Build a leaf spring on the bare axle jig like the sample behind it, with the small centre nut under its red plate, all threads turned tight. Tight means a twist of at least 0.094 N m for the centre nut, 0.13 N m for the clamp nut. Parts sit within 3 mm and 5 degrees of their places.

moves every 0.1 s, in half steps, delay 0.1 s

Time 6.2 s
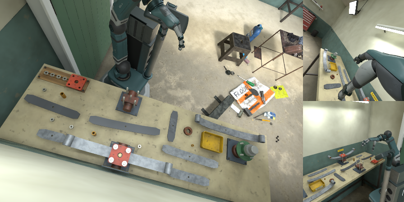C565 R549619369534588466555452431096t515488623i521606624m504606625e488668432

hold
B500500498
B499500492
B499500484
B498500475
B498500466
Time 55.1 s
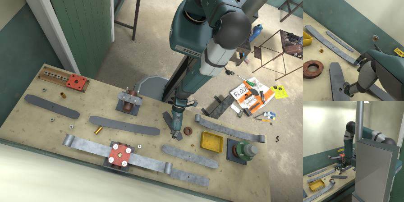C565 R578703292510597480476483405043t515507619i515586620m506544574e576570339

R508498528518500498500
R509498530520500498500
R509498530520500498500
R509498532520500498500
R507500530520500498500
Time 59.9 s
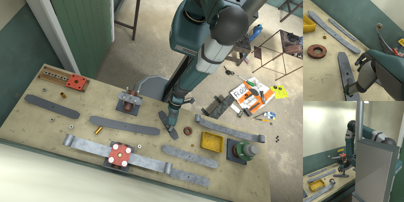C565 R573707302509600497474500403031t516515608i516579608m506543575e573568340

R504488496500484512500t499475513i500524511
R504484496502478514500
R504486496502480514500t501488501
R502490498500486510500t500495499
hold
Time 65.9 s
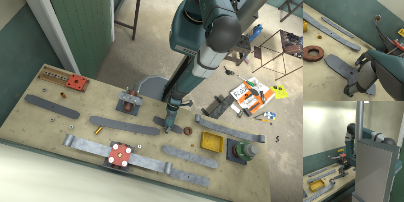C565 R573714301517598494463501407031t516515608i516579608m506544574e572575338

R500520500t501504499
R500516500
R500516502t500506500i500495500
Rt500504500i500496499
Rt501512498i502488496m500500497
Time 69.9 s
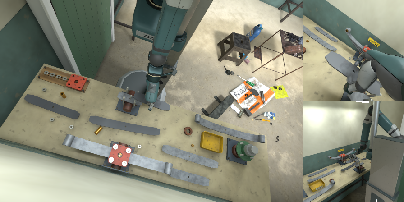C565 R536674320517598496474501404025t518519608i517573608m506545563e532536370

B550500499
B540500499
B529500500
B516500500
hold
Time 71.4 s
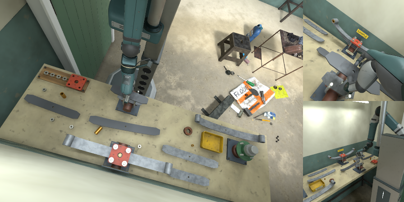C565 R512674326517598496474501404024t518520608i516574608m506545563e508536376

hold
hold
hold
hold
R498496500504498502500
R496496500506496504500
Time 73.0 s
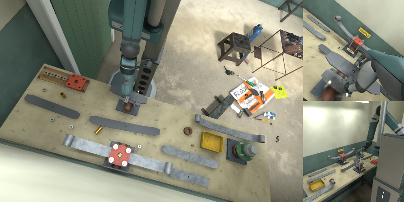C565 R511673326514599503477506403024t518520608i516574608m506545563e508535377

hold
hold
hold
hold
hold
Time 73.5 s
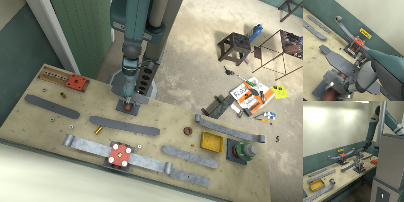C565 R513674326514599503477506403024t518520608i516574608m506545563e509535377

hold
hold
Rt499521489
hold
hold
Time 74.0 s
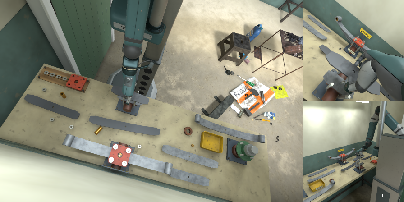C565 R513674326514599503477506403024t518520608i516574609m506545563e509535377

hold
hold
R502504510
R504514520
R506522526
R506528526498500500500
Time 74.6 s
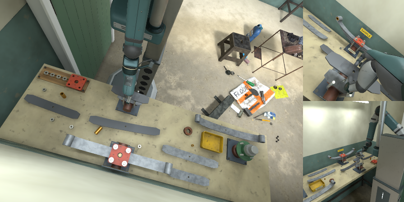C565 R513675328514599503477506403024t517521608i516575609m506545563e510536376

R504530516
R502530506
R500528500500500500500
R500528502
R500530502
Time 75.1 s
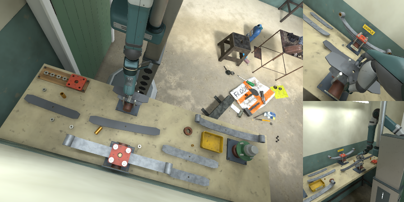C565 R514683331514599502478505403024t517521608i516575609m506545563e510543370

R500534500
R500536500
R500536500
R500532502
R500524502
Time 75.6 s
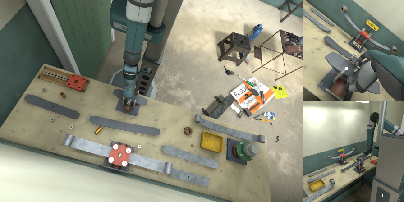C565 R514692331514599502478505403024t517521608i516575609m506545563e510551365

R500512502
hold
R498498500
hold
R498500500t499516493i503483493
Rt500506498i501494498
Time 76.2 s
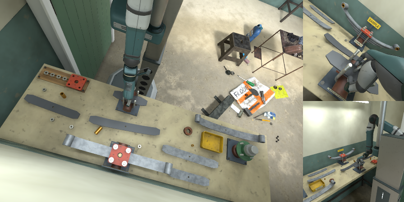C565 R514696331514599502478505403024t517521608i516575609m506545563e510555363

Rt500499500i500501500
R500500500t500497500i500503500
Rt498495500i499506501
Rt498493501i499505502m500499505
Rt499496500i499502500m500499506
Rt500499500i500499499m500500506
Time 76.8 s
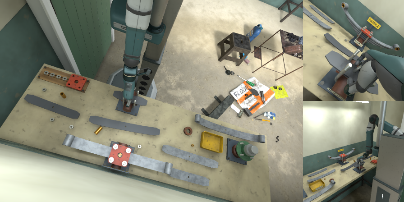C565 R514696331514599502478505403032t515515608i516580610m506544564e510555363

R500496500m500500506
R500482500t500501500i500499499m500500505
R500462502m500500504
R500428500
R498406492
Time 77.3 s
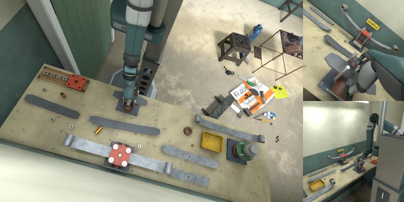C565 R514692331514599502478505403032t516515608i516579608m506544573e510551365

R483424452498502502500
R468458407496504502500
R458492377496506502500
R458514377496504502500
R466548403496504502500
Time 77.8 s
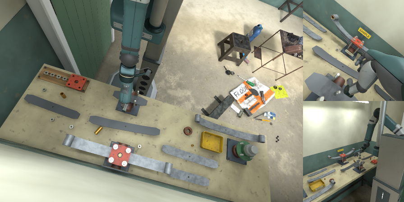C565 R509678315513599500475503403032t515515608i516579608m506544574e507542371

R475576434496502502500
R485576464
R492554480
R496526494
R498510500
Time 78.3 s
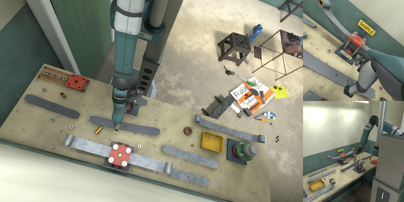C565 R503692298512599498474501404032t515515608i516579608m506544574e504558361

R500502502498500500500
hold
hold
hold
B495500500
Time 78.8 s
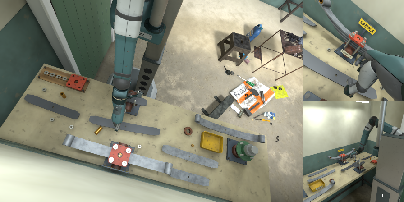C565 R503694298512599497474500404032t515515608i516579608m506544574e504560361

B486500500
B475500500
B466500500
B457500500
B449500500
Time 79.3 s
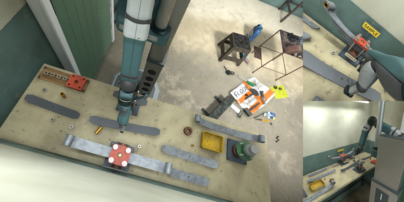C565 R512694296512599497474500404032t515515608i516579608m506544574e513560358

B441500500
B436500500
B432500499
B429500499
R498500500 B427500499
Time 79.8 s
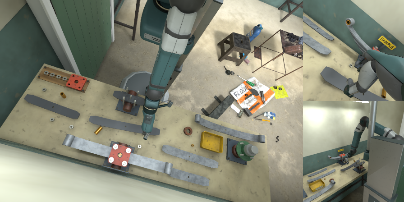C565 R541694289512599497474500404032t515515608i516579608m506544574e542560351

B428500500
B431500500
B434500500
B439500499
B445500499
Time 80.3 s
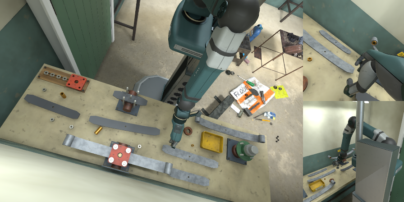C565 R576694279512599497473500404032t515515608i516579608m506544574e577560342

B452500500
B461500500
B470500500
B480500500
B490500500
